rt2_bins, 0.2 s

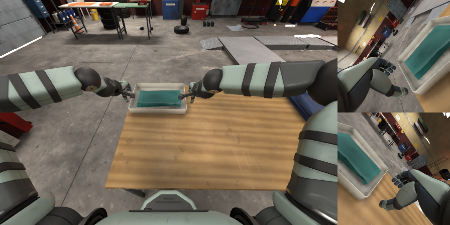R 589 -118 966, 20 1 -98, 98 0 20, 57, tips 13 4 104, 17 74 105, 3 74 105, -10 74 102. L 594 212 969, 21 0 -98, -98 0 -21, 57, tips 13 -5 105, 18 -74 106, 4 -74 105, -11 -74 102. Base. Head 0 50. Camera 132 0 1378, 64 0 -77, 0 -100 0

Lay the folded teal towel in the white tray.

1 128 128 128 128 128 128 76 128 128 128 128 128 128 128 128 128 128 128 128 128 128 128 128 128 128 75 128 128 128 128 128 128 128 128 128 128 128 128 128 128 128 128 128
